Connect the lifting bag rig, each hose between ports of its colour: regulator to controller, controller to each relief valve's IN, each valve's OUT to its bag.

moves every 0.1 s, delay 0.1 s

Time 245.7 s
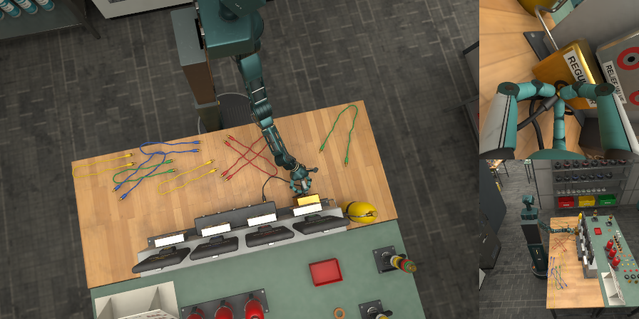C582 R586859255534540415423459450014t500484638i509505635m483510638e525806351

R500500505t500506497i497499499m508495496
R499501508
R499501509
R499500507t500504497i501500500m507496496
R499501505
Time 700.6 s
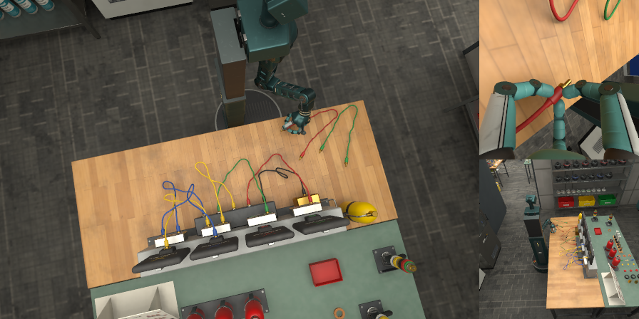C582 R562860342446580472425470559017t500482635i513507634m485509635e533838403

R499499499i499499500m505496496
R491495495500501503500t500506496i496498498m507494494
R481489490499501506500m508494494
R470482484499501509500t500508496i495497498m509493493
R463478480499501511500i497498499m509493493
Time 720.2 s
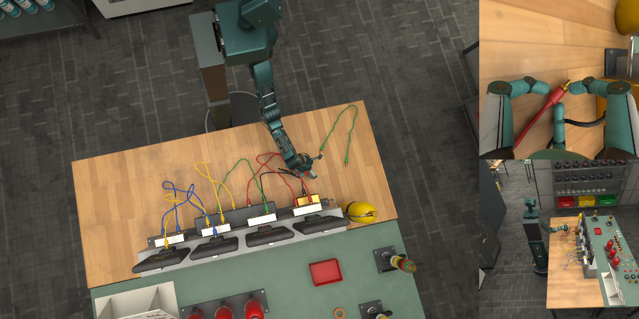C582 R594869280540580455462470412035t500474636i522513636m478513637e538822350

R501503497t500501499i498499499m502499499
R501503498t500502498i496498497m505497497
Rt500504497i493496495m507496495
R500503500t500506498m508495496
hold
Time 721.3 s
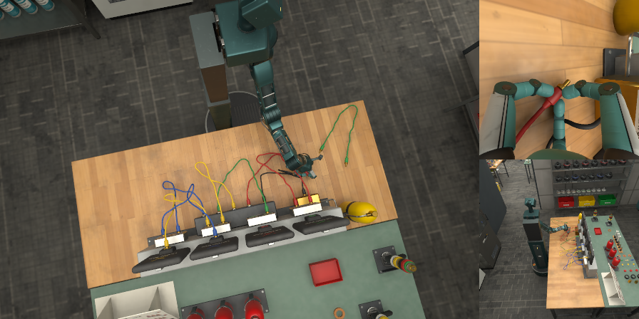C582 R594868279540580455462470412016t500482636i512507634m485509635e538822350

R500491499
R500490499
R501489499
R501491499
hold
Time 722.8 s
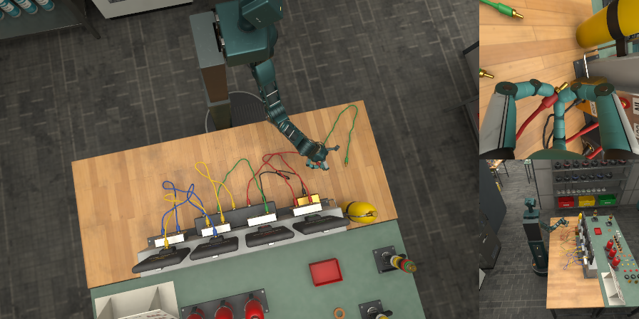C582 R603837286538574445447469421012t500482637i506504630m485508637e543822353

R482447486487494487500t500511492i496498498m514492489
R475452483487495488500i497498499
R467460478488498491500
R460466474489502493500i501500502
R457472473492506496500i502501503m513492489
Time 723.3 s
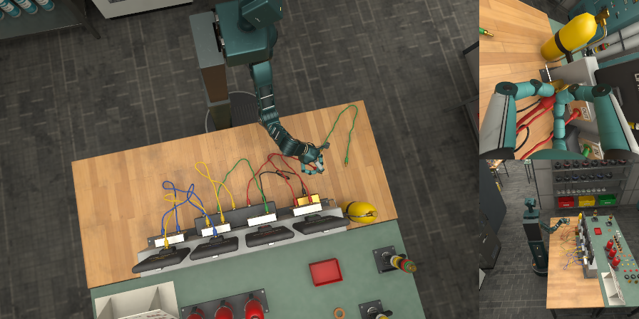C582 R590810276556551434446462425009t500482637i503502628m485509637e535820347

R454476473494508498500t500510493i503502504m512492490
R453478473495509499500t500509493m512492490
R452480472495510499500t500509494i504502505m511493491
R452482472496511500500t500506495i507504506m508494493
R452485471497511501500m508494493
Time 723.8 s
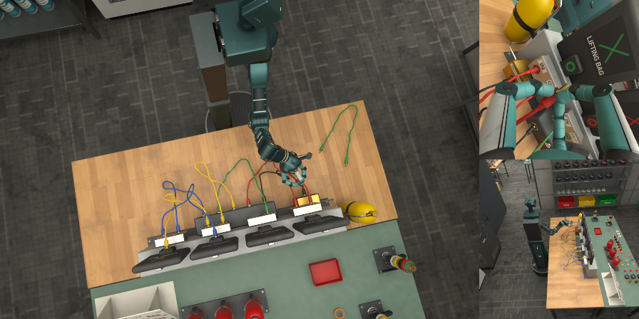C582 R564797260546541421434457439010t500482637i504502629m485509637e523816339

R454489468498510501500i505503505m508494493
R455495465499510501500t500507495i500500502m509493492
R458505462502510501500t500508494i496498498m511492491
R462514460504509501500t500509493i494497496m512492489
R464523460505509502500t500511493i493497496m514491488
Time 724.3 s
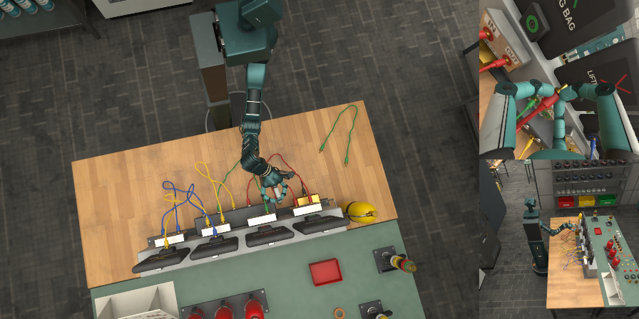C582 R539795241530541414424456452012t500482637i508504631m485509637e513809332

R467528464506508503500i496498499m514491488
R474526473505506503500i499500502m514491488
R482521483504504502500i502501504m514491487
R491512492t500509493i503502505m513491489
Rt500507495i506504507m511492491
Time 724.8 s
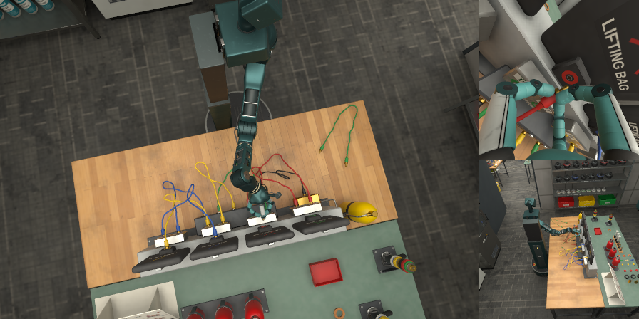C582 R525808226519550416421457457009t500483637i503502628m485509637e508801326

Rt500505496i508505508m508494493
Rm507494493
R501500500500500501500i504503504m508494493
R500500500t500507495i498499499m509493492
Ri495498496m510493491
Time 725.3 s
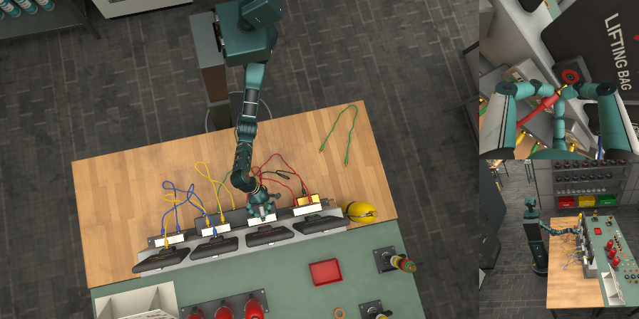C582 R525808226519550415421456457015t500482637i510506634m485509637e508800326

Ri495497496m510493491
Ri496499498m510493491
Ri499500501m510493491
Ri501501502m510493491
Ri501501503m510493491
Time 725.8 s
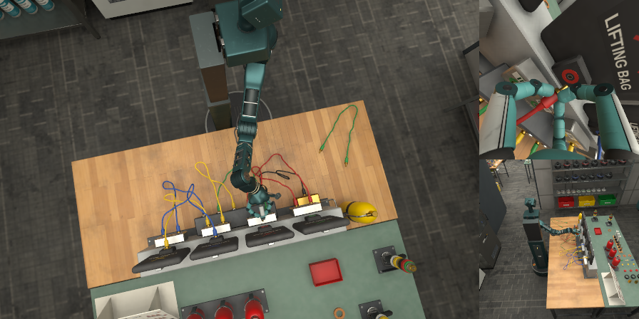C582 R524808226519550415421456457011t500482637i506503630m485509637e508800326

Rm510493491
Rm510493491
Rm510493491
Ri500501501m510493491
Ri500501501m510493491
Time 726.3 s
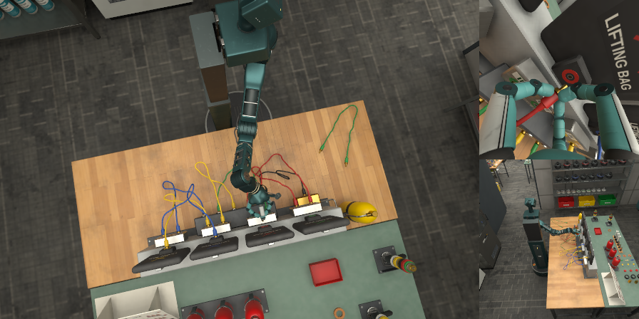C582 R525808226519550415421456457012t500482637i507504631m485509637e508800326

Ri500501501m510493491
Ri500501501m510493491
Ri499501501m510493491
Ri499501501m510493491
Ri499501501m510493491
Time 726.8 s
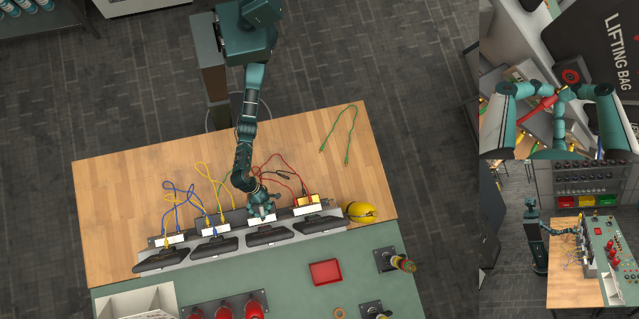C582 R525808226519550415421456457012t500482637i507504630m485509637e508800326

Ri500501501m510493491
Ri500501501m510493491
Ri499501501m510493491
Ri499501501m510493491
Ri499501501m510493491
Ri499501502m510493492
Ri500501502m510493492
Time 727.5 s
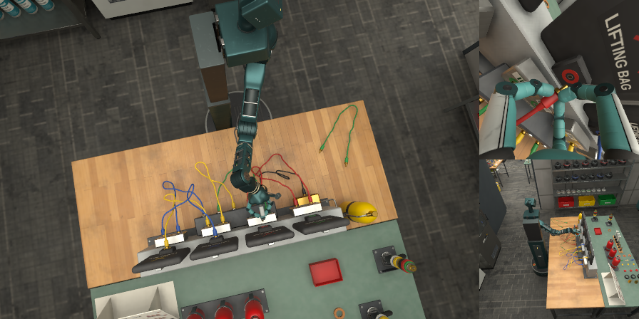C582 R525808226519550415421456457012t500482637i506504630m485509636e508800326

Ri500501501m510493491
Ri499501501m510493492
Ri499501501m510493492
Ri499501501m510493491
Ri499501501m510493491
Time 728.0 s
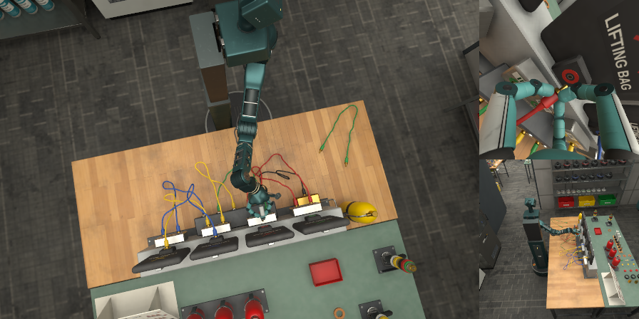C582 R525808226519550415421456457012t500482637i506504630m485509637e508800326

Ri499501501m510493491
Ri499501501m510493491
R502497502t500506496i500502502m509493492
R507490507498499499500i501502502m508494493
R514482515497497498500t500505497i502502503m508494494
R524473527495495497500i502502503m508494493
R532470536494493497500i501502502m508494493
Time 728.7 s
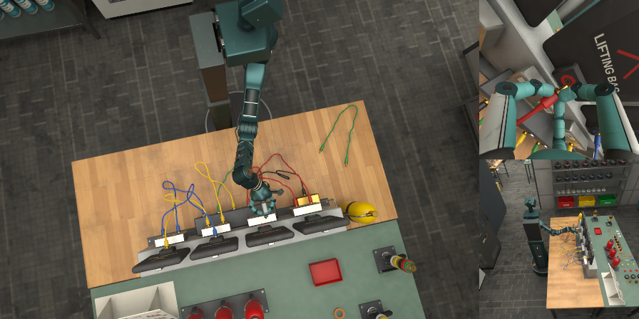C582 R529802230522547414422456456012t500482637i507504631m485509637e509802327

R538476541495492498500i499501501m509494493
R542485541496491498500t500506496i498500499m509493492
R545497539498490499500i497500499m510493492
R548505537500489499500i498500499m509493492
R549510534501488499500i499501500m509493492
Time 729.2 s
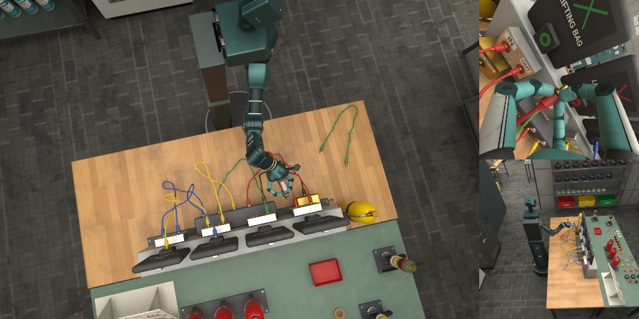C582 R551794252537540416428455447012t500482637i507504630m485509637e516812334

R550514532503488499500i501502502m508494493
R549518530505490500500t500505497i502502503m508494494
R549521529506491501500i502503504m507495494
R549523529507492502500t500504497i502502503m507495494
R547526529508493502500i501502502m507495494
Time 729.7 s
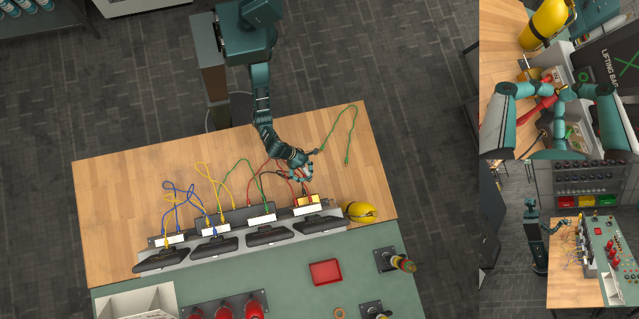C582 R579804270552546428439460431013t500482637i508505631m485509637e528818342

R545529529509494504500
R540535525510495506500
R532543518509496507500i499501501m507495495
R523552511509497508500t500505497i498500499m507495494
R515558505509498509500t500506497i497500499m508495494
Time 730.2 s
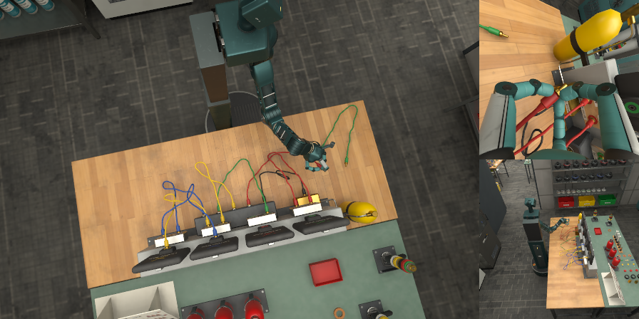C582 R600824283552562441450467420014t500481637i509505632m485508636e538822350

R507559502508499510500t500506496i496499498m509494493
R501559501507499510500i497500499m509494493
R497556502506498509500i498500500m509494493
R495547503505498508500i500501501m509494493
R495536503503499506500
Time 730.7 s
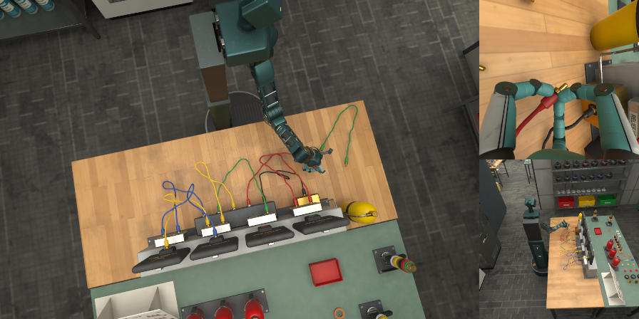C582 R602856284541577452458470414011t500482637i506503630m485508636e541823353

R497526501
R499519501t500506497i501502502m507495494
R500513500t500504498i502502503m506496496
R500509500i502502502m506496495
Ri501502501m506496495
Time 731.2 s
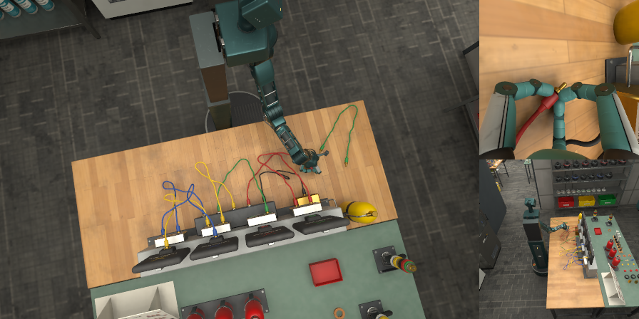C582 R601868285539580454459470414013t500482637i508504631m486508636e540824354

Ri500501500m506496495
Ri502501502m505496496
Rt500503498i503502503m504497497
Ri502501502m503498498
R500500500t500501499i500500499m501499499
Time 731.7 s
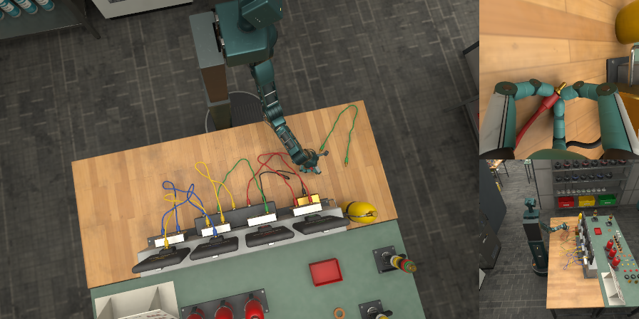C582 R601869285539580454459470414015t500481637i510506633m486508636e540824354

R500501500501499500500t500499500i498499498m499500500
Rt500498500i499500498m499501500
R499500500500500500500t500498500i501501499m498501500
Rt500497500i502501500m497501500
R499501501t500495500i507504502m495503500
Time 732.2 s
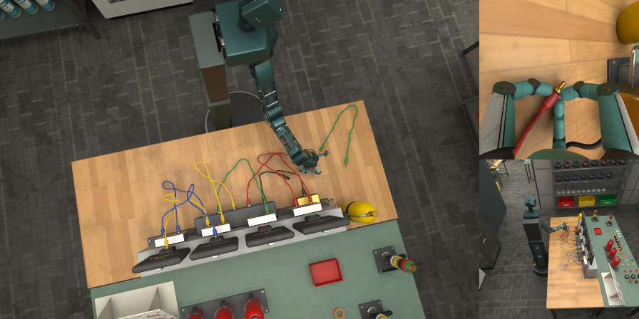C582 R601869285539580455460470413017t500479637i510506632m484509637e540823354

R498501503t500494500i510506503m494503500
R496500505t500496499i509505503
R495500506i507504503m497502500
R495501506t500500499
R497501504
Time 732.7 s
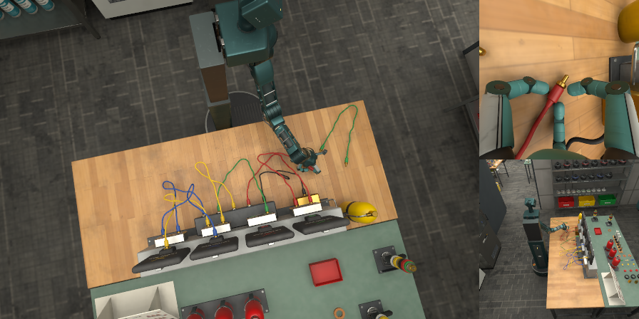C582 R599869287539580454460470413033t500474636i521512635m478513636e539825356

hold
hold
R501500500500493500500
R501499500500485500500t500500501
R502500499500483500500
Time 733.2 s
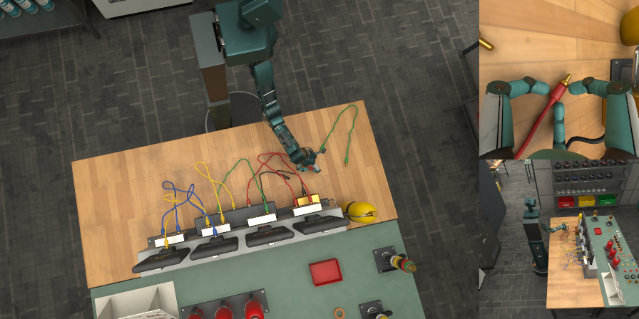C582 R599869288542580457466470411034t500474636i522513636m478513636e539825356

R502501499500486500500
R501501500500492500500
hold
hold
R500501500500500500500
hold
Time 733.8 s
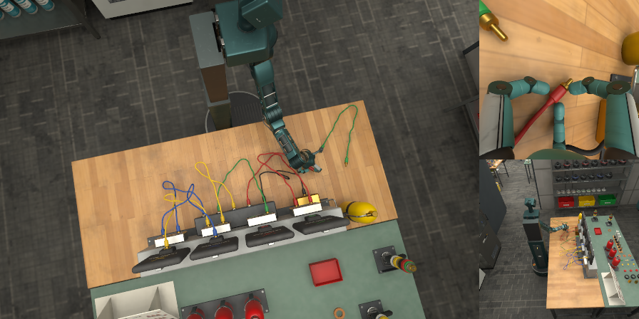C582 R600869288549580465482470406034t500475637i522513636m478513636e540822351

Rt500503500i498499500m502499500
R501501499t500509500i493496500m507496500
R502502498t500503500i498499500m503498500
Rt500502498i497498498m504498498
R501502500t500504497i494496496m506497496
R501503500t500505497i492495496m507496496
